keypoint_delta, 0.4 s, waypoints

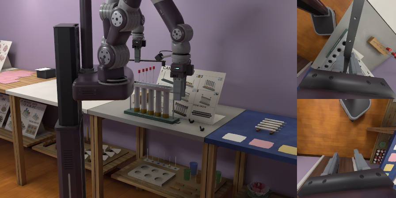R 117 334 1288, 0 100 0, 34 0 94, 47. L -59 329 2062, -1 100 1, 12 -1 99, 19. Base. Camera 649, 0 26 97, 100 -1 0

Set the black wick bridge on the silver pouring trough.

R500501500500499500500499500 L570530439505500476495499519 B500500500
